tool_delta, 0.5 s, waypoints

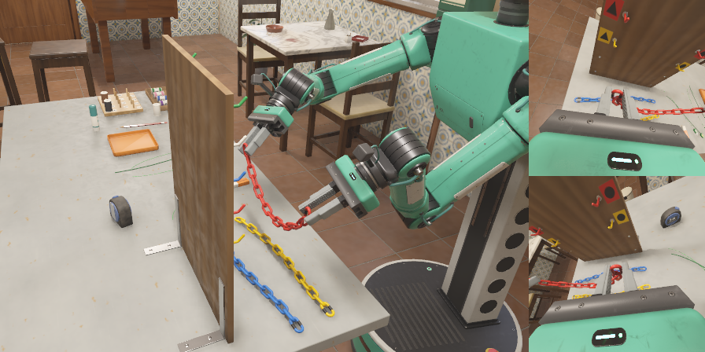R -24 490 957, -56 55 -61, -56 29 78, 20. L 102 491 700, -81 57 -15, -34 -24 91, 20. Base. Camera 713, 2 51 86, 100 -4 0

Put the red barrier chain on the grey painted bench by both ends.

R401542460511487477480 L392493467494491514480
